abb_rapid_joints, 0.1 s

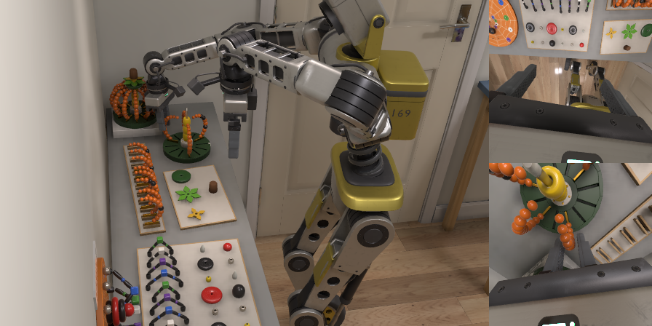R joints 67 35 -77 49 -98 84 -147, 537 -317 78, -13 6 -99, 34 94 2, 23. L joints -22 132 44 119 130 -84 50, 336 225 408, 0 0 -100, 0 -100 0, 110. Torso joints 455. Base. Camera 373 1330 1160, -5 -80 -60, -100 2 5
T_ROB_R: MoveAbsJ [67.1,34.9,-77.4,49.1,-98.5,83.5,-147.4], vmax, fine, tool0;
T_ROB_R: g_MoveTo 23.3;
T_ROB_L: MoveAbsJ [-21.7,131.5,43.7,119.0,130.2,-83.5,50.4], vmax, fine, tool0;
T_ROB_L: g_MoveTo 110.0;
Set_torso [454.6];
Set_base [0.0,0.0,0.0];

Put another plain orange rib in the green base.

T_ROB_R: MoveAbsJ [67.5,35.3,-77.3,49.8,-98.4,84.0,-147.1], vmax, fine, tool0;
T_ROB_R: g_MoveTo 29.3;
